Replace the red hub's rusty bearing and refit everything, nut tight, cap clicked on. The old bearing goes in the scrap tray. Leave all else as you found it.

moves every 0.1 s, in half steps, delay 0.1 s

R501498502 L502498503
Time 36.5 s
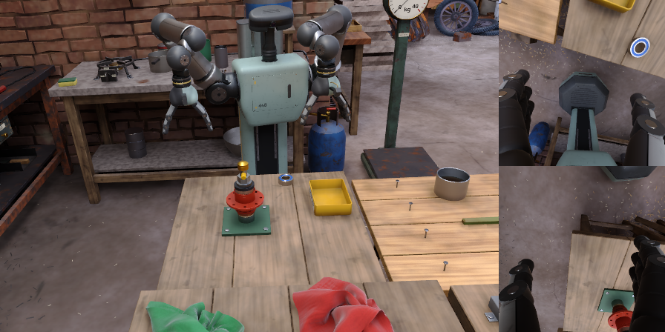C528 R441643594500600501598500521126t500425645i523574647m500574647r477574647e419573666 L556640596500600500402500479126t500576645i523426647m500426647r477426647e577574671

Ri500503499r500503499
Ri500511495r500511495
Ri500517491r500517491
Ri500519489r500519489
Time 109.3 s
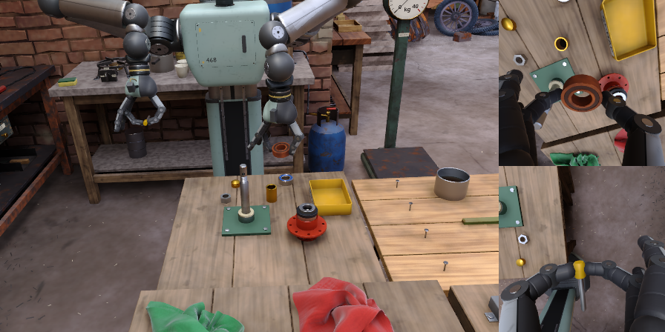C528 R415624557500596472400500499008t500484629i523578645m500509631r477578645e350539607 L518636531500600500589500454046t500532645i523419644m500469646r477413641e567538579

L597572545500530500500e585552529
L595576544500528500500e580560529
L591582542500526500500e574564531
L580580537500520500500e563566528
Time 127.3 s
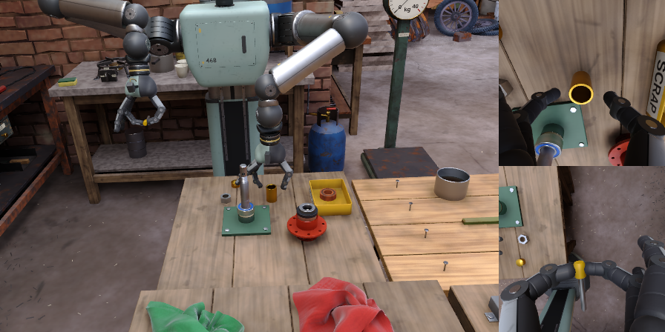C528 R415624557500596472400500499008t500484628i523578645m500509631r477578645e350539607 L509674547500600500598500478056t500538645i523398629m500464647r477397629e567564570

Lt500495500m500505500
Lt500495500m500505500
Rm500485490 Lt500495500m500505500
Lt500495500m500505500
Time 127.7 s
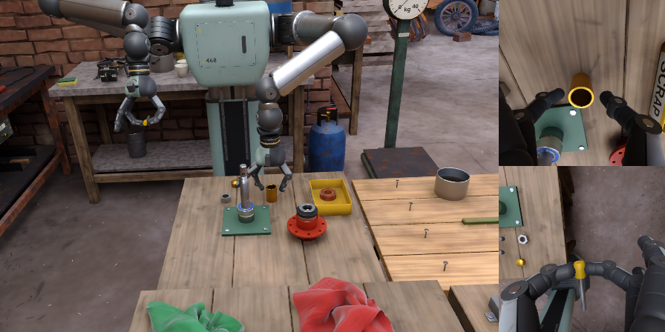C528 R415624557500596472400500499008t500484628i523578645m500509631r477578645e350539607 L509675547500600500598500479045t500533645i523398629m500470647r477397629e567565570

Lt500495500m500505500
Lt500495500m500505500
Lt500495500m500505500
Lt500495500m500505500
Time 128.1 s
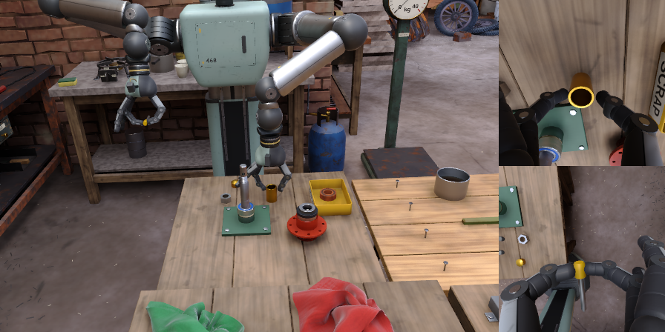C528 R415624557500596472400500499008t500484628i523578645m500509631r477578645e350539607 L509675547500600500598500479035t500527645i523398629m500475647r477397629e567565570

Lt500495500m500500499
Lt500499500m500502500
Lt500495498i500501501m500510497r500502502
Lt500491497i500504504m500518495r500505505
Lt500488496i500508506m500521493r500506505
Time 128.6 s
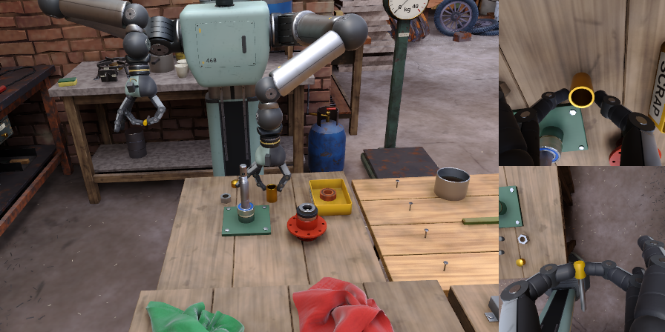C528 R415624557500596472400500499008t500484628i523578645m500509631r477578645e350539607 L509675547500600500598500479030t500525645i523398630m500477647r477398630e567565570

Li500508506r500506505
L501496502t500486496i500506505m500520493r500506505
L501480502i500507504r500506505
L500460500i500507504r500507505
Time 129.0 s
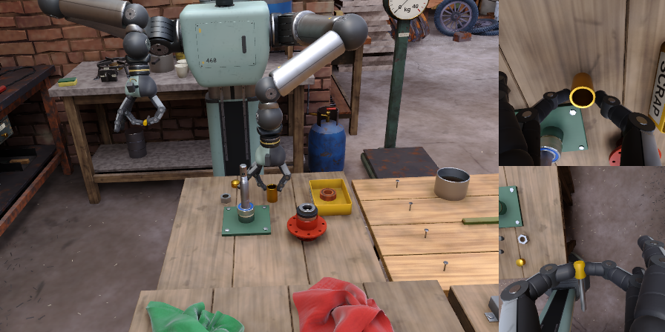C528 R415624557500596472400500499008t500484628i523578645m500509631r477578645e350539607 L509675547500600500598500479028t500524645i523406636m500479646r477405635e567565570

L494438494i500507504
L490420488i500507504
Rt500508496m500484489 L482402476i500507504r500504502e484442508
L476392466i500507504r500504502e474438507
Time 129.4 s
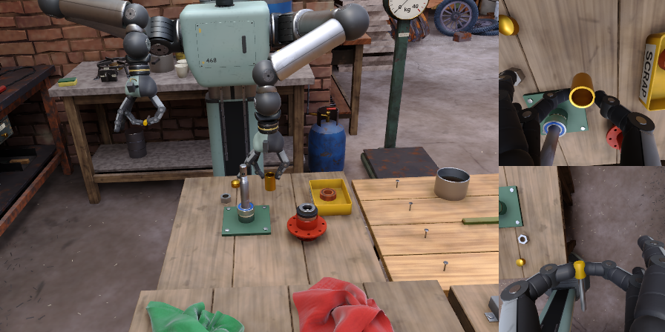C528 R415624557500596472400500499008t500484628i523578645m500509631r477578645e350539607 L507661544500600500598500479028t500524645i523415641m500478647r477411640e568559571

L470390460i500506503r500504503e463442505
L465392456r500505503e449436506
L463396450e435428510
L461402446r500499499e429440507
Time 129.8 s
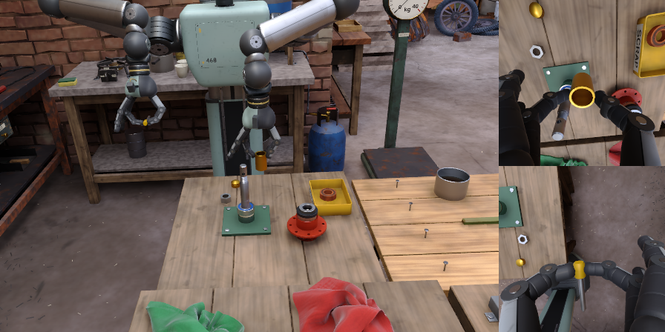C528 R415624557500596472400500499008t500484628i523578645m500509630r477578645e350539607 L500638535500600500598500478028t500524645i523421645m500478647r477416643e561545573

L462418448r500499499e427458504
L464438452r500500499e425464505
L469466456e432480501
L477492465r500503501e446502494
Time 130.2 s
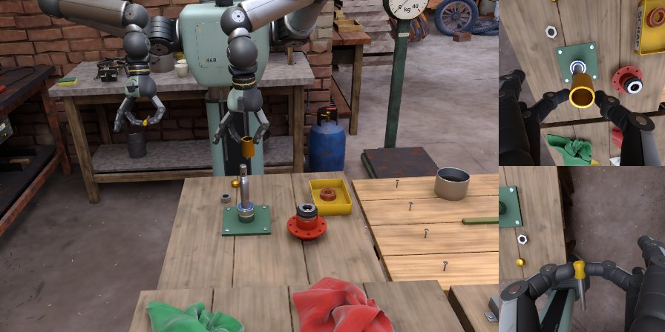C528 R415624557500596472400500499008t500484628i523578645m500509630r477578645e350539607 L492622524500600500598500478028t500524645i523422645m500478647r477417643e546533575

L487516480r500505502
L497526492
L502520499
hold
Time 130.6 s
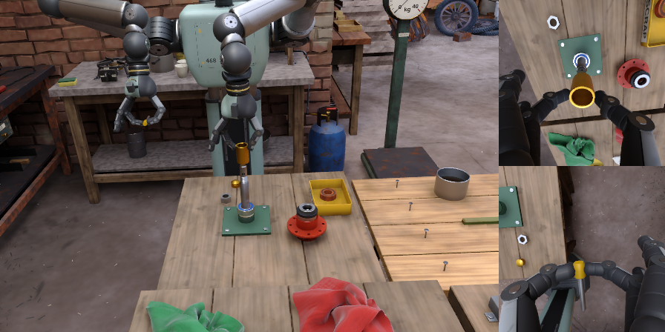C528 R415624557500596472400500499008t500484628i523578645m500509630r477578645e350539607 L489626519500600500598500478028t500524645i523422645m500478647r477422645e539535574

hold
L500496504
hold
hold
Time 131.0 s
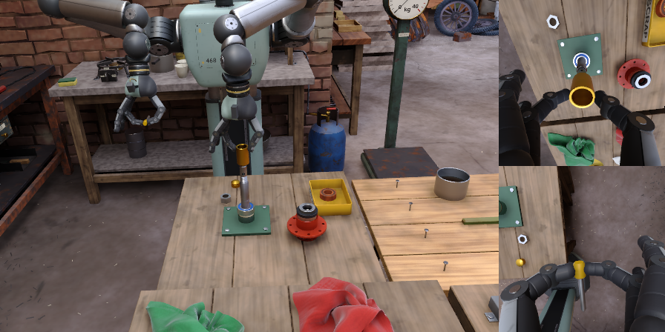C528 R415624557500596472400500499008t500484628i523578645m500509630r477578645e350539607 L489626519500600500598500478028t500524645i523422645m500478647r477422645e539536573

L502504503
L499512503
L499518503
L501522502
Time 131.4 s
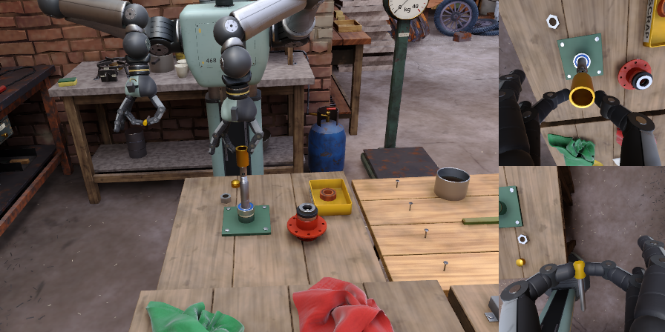C528 R415624557500596472400500499008t500484628i523578645m500509630r477578645e350539607 L488628519500600500598500479028t500524645i523422645m500478647r477422645e539536573

L502532503
L502542503
L504556502
L504564502
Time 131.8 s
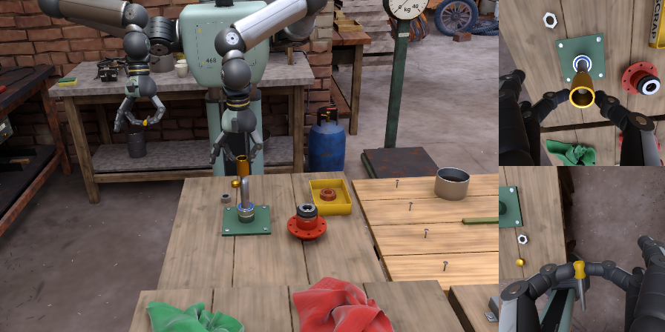C528 R415624557500596472400500499008t500484628i523578645m500509630r477578645e350539607 L488636519500600500598500478028t500524645i523422645m500478647r477422645e539540571

L502570503e494540483
L502570503e492540484
L502570503e493542485
L502564503e494542487
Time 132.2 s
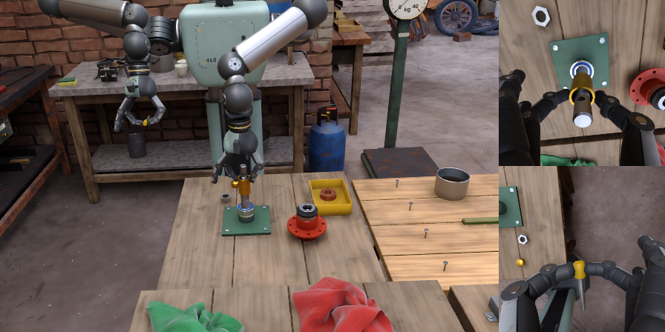C528 R415624557500596472400500499008t500484628i523578645m500509630r477578645e350539607 L488652519500600500598500479028t500524645i523422645m500478647r477422645e539549567

L502550503e494534490
L502534503
L502516503
hold
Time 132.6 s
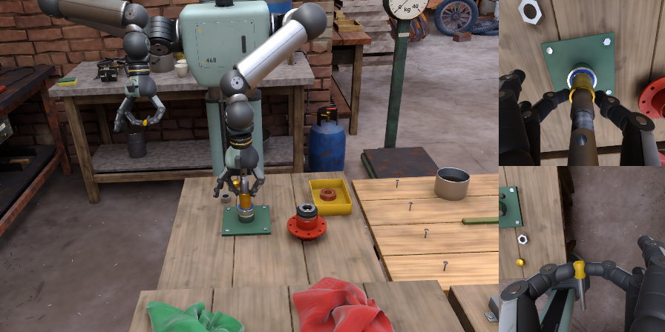C528 R415624557500596472400500499008t500484628i523578645m500509630r477578645e350539607 L489662519500600500598500479028t500524645i523422645m500478647r477422645e538556565

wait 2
Lt500490497m500515495
Lt500497499m500505499
Lt500501500m500499500
hold
Lt500501500
L502498503t500501500m500499500
L501494502t500503500m500498500
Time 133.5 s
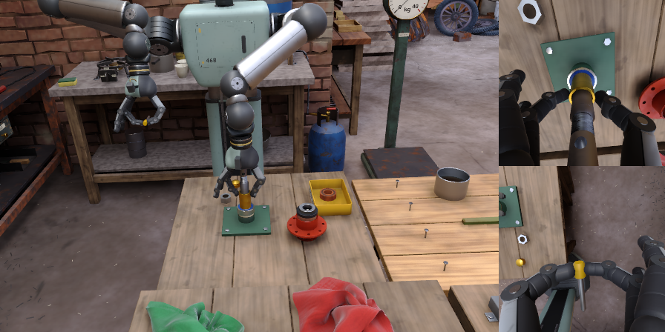C528 R415624557500596472400500499008t500484628i523578645m500509630r477578645e350539607 L489662519500600500598500479032t500526645i523422645m500476647r477422645e538556565

L501488502t500507500i500492496m500493500r500492496
L501470502t500510500i500486492m500490500r500484491
L502450503t500511500i500484490m500489500
L502426503t500512500i500487491m500489500r500487492
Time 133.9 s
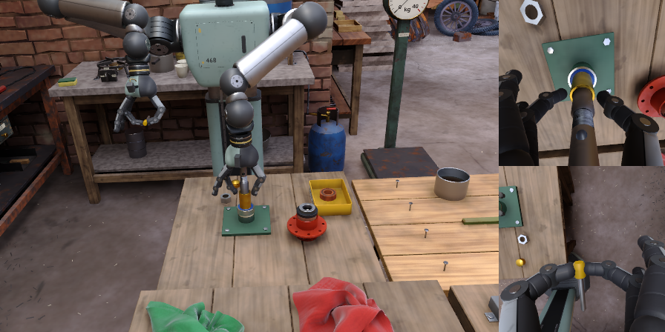C528 R415624557500596472400500499008t500484628i523578645m500509630r477578645e350539607 L488659519500600500598500479042t500531645i523416642m500471647r477416642e538554566

L504412502t500512500i500489492m500488500r500490493
L503414501t500513500i500491493m500488500r500492494e496454517
L507428500t500513500i500494496m500488500r500493495e494460516
L527446490t500513500i500497497m500488500e504470514
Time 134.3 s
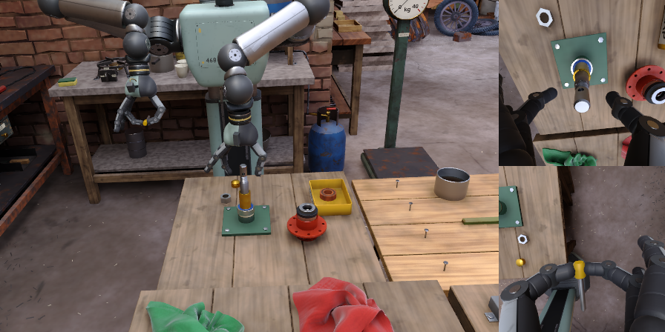C528 R415624557500596472400500499008t500484628i523578645m500509630r477578645e350539607 L489643519500600500598500479068t500543645i523401632m500458647r477402633e540545569

L551462479
L579476468
L600488460i500499499m500497499
L613506454i500499500
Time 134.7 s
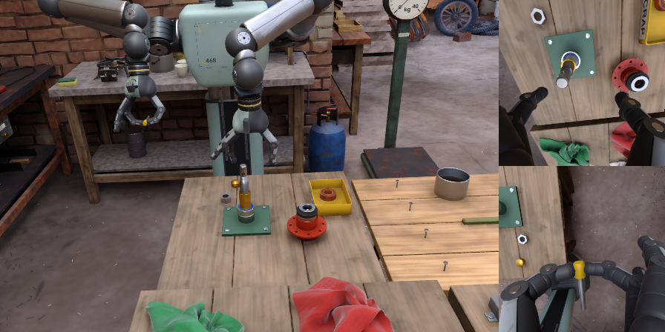C528 R415624557500596472400500499008t500484628i523578645m500509630r477578645e350539607 L498634515500600500598500479091t500555645i523398629m500447647r477398629e544540572

L613524454
L602550459e531550485
Rt500508497m500484488 L587568466e527568478
L561578477e518570479
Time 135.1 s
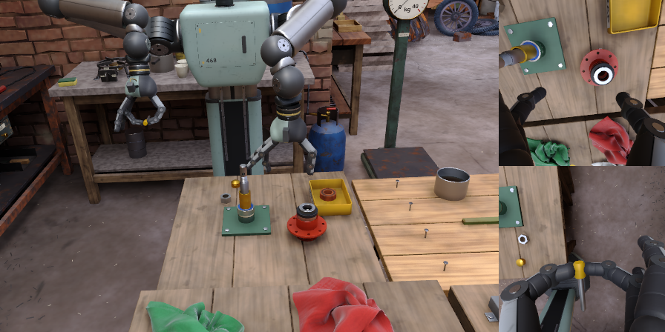C528 R415624557500596472400500499008t500484628i523578645m500509630r477578645e350539607 L522639505500600500598500478093t500556645i523397629m500445646r477398629e553545571

L539580487e507566481
L518564495e503556486
Rt500510495m500485490 L506544501
L501522502
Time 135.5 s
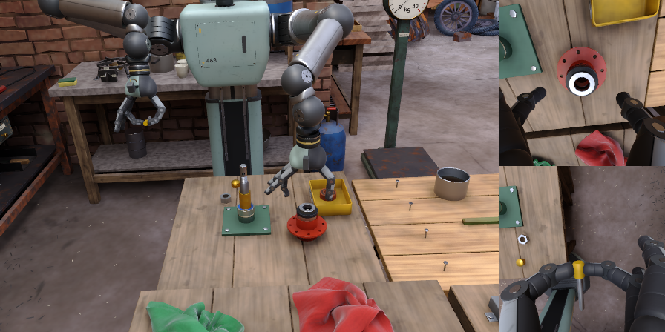C528 R415624557500596472400500499008t500483630i523578645m500508629r477578645e350539607 L531655501500600501598500479094t500556645i523397629m500445646r477398629e557559567

hold
L499498503
hold
hold
hold
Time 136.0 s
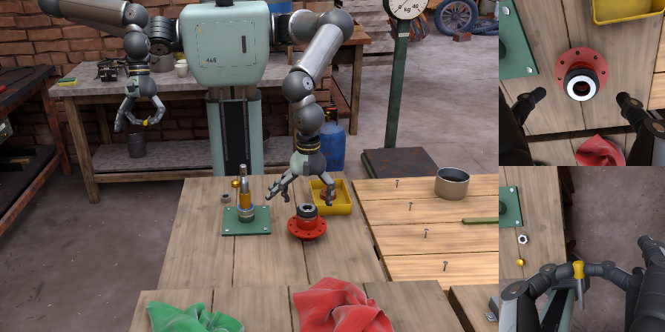C528 R415624557500596472400500499008t500483630i523578645m500508629r477578645e350539607 L531658501500600500598500479094t500556645i523397629m500445646r477398629e557561567

L501516502t500496499m500504500
L501534502t500494499m500506500
L501548502t500495500
L501552502m500506500
